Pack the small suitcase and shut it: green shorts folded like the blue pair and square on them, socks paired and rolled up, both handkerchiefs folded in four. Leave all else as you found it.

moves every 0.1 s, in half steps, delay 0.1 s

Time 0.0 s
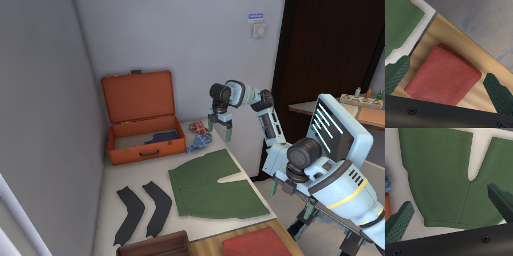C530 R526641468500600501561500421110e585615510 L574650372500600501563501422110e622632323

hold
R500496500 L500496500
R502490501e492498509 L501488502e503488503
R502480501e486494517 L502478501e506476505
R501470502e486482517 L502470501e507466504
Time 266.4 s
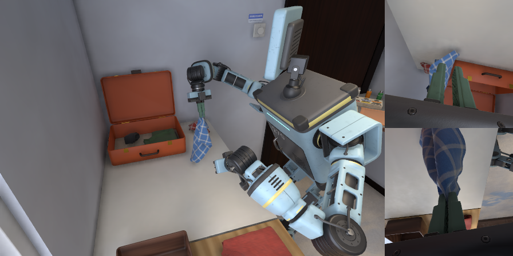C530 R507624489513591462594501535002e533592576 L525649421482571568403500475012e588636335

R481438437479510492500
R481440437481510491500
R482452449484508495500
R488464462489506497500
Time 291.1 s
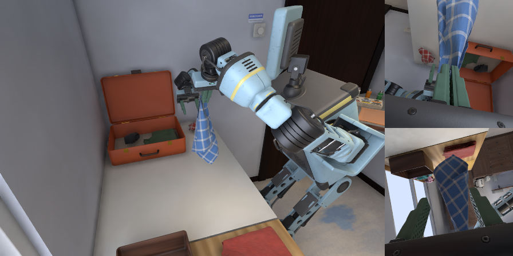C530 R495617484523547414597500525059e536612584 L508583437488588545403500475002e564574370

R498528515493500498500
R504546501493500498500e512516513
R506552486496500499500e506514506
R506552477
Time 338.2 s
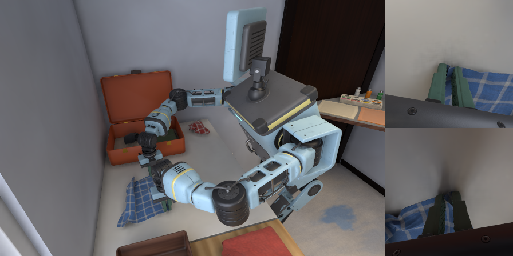C530 R443695462500600500589500546011e476616527 L467695407499600500407499463008e522626356

R500506500500500500494
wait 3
R500496500 L500496500
R498486499 L498486499
R497472497500502500500 L496472499
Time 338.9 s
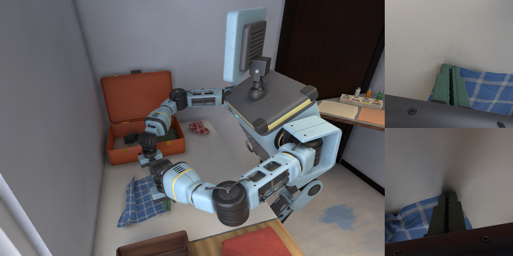C530 R443694462500600500589500546002e476616528 L466694407499600500407499463002e522625356

R499462496 L496462499
R499460498 L496460499e494476502
R498462499 L494462500e496474501
R497470497500502500500 L496470499
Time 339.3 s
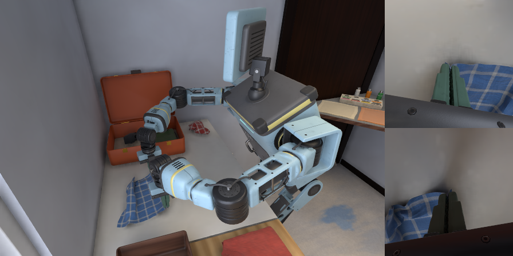C530 R442686461500600500589500545002e476612528 L465686407499600500407499463002e522621355

R497478497 L496478499
R500490500 L500492500501500498500
R500496500
L500500500
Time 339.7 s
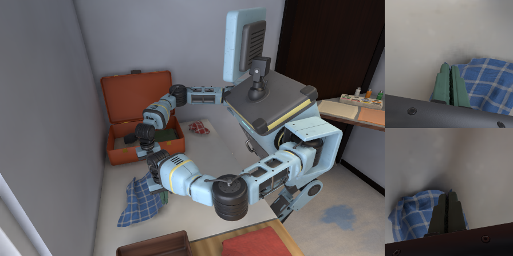C530 R442682461500600500589500545002e476611528 L465683407500600500407500463002e522619356

hold
R500498500 L498496499
R496482499499502502500e500484500 L495480497499500502500
R491462497497504505500 L491462497497500505500
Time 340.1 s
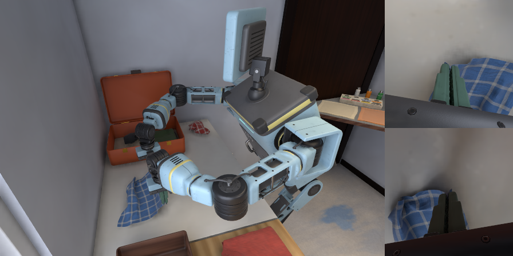C530 R441681461499600499590501544002e476609528 L464681407500600500407500463002e522618355

R486442496497506505500 L486442494496500507500
R484428496498508507500 L481428491496500507500
R484424496496508507500 L479422492496500507500e501456502
R484424495496506507500 L481424491496502507500e502454501
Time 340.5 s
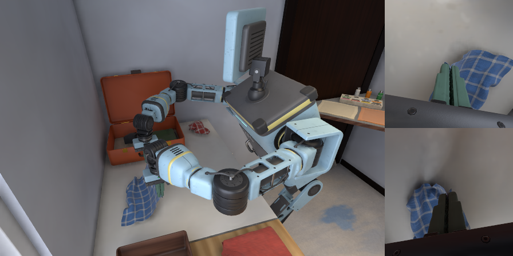C530 R438667460494600497592507539002e477602529 L460667405494600497407493463002e521611356

R484426496497506509500 L481426491497502509500
R486426496497506509500e509458503 L478426490497502509500
R484422495495506512500 L476422489495502512500
R484424495496506514500 L478424490496504514500
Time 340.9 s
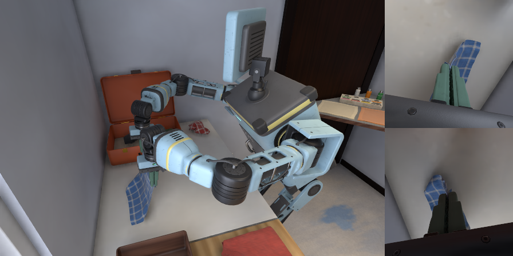C530 R434650459486599495592515535002e479594530 L455650403487599495407486465002e522603357

R486424494496504514500 L478424490496506514500
R488426493495504512500 L478426488496504514500e507458504
R486424494493504512500 L478424488496504514500
R488426493496504514500 L478426490495504512500
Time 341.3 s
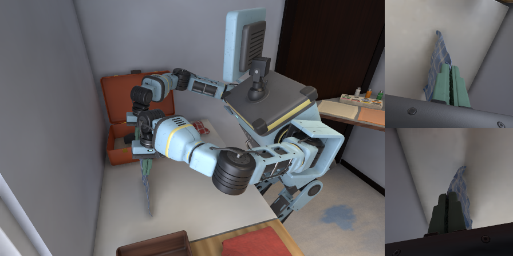C530 R431634457476597492592525531002e481587530 L450634400476597492408475469002e523594357

R490440495497504511500e511468495 L483440493495504510500
R493456496498502507500 L488456493496502507500
R496478499499502502500 L493478496
R499494498
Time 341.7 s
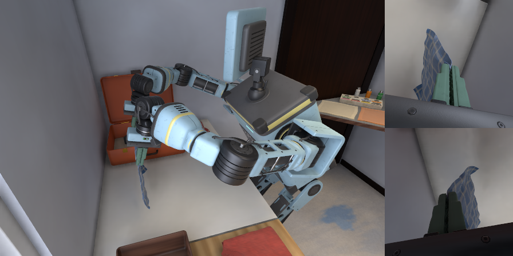C530 R430624457471595491591531529002e482582529 L448624399471595490409469471002e523590359

hold
hold
hold
hold
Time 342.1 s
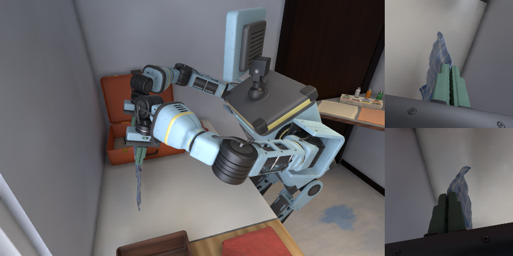C530 R430624456471595491591531529002e482582529 L447624399471595490409469471002e523590359

hold
L499500498
hold
hold
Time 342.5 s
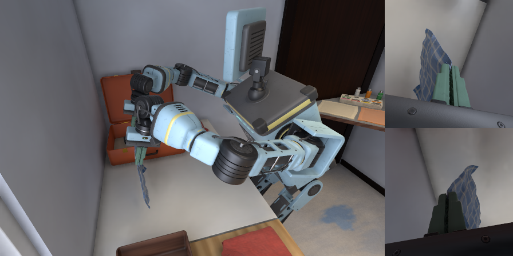C530 R430624456471595491591531529002e482582529 L447624399471595490409469471002e523590359

hold
hold
hold
hold
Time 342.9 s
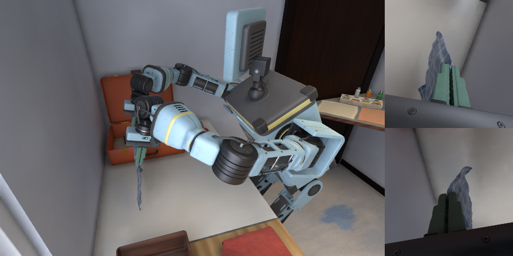C530 R430624456471595491591531529002e482582529 L447624399471595490409469471002e523590359

hold
hold
hold
hold
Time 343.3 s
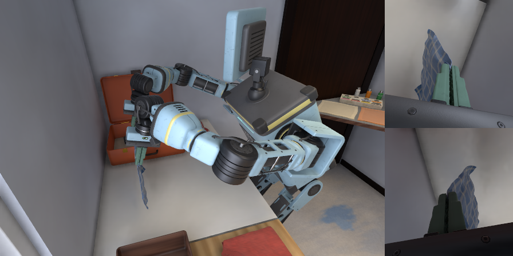C530 R430624456471595491591531529002e482582529 L447624399471595490409469471002e523590359

hold
hold
hold
hold
